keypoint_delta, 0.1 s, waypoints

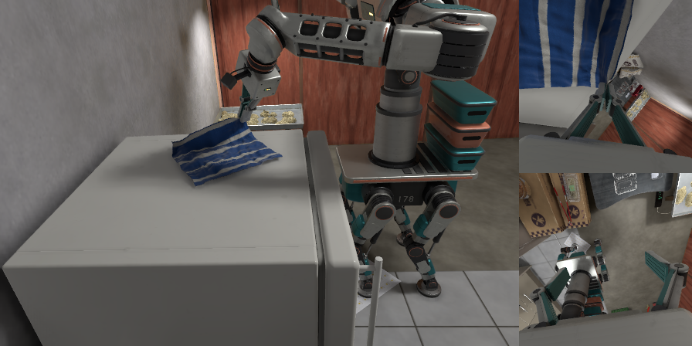R 69 190 1654, 15 99 -1, 6 0 100, 144. L -61 314 913, -29 81 51, -41 -59 70, 2. Camera 1238, -3 47 88, 100 7 0

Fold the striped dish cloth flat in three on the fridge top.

R500500500500500496501499505 L520508462493488513495496508
